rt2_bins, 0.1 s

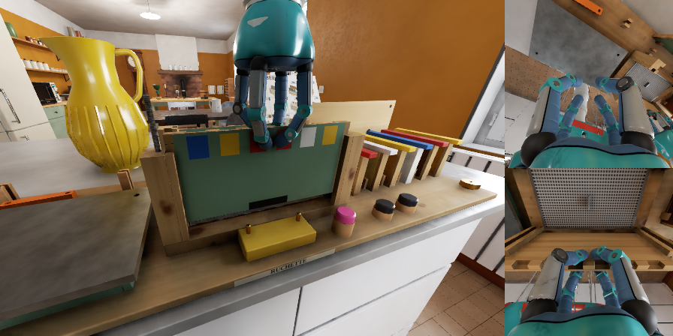R 372 -115 152, -2 -1 -100, -68 -73 2, 11, tips 0 -11 122, 12 0 122, 0 13 123, -13 0 122. L 409 167 259, 1 0 -100, 97 -22 1, 30, tips 0 22 123, 22 0 123, 0 -22 123, -22 0 123. Base. Head -17 24. Camera 165 -28 209, 87 -27 -41, -30 -96 0

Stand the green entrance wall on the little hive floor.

0 128 128 124 128 128 128 255 128 128 128 128 128 128 128 128 128 128 128 128 128 128 128 128 128 128 194 128 128 128 128 128 128 128 128 128 128 128 128 128 128 128 128 128
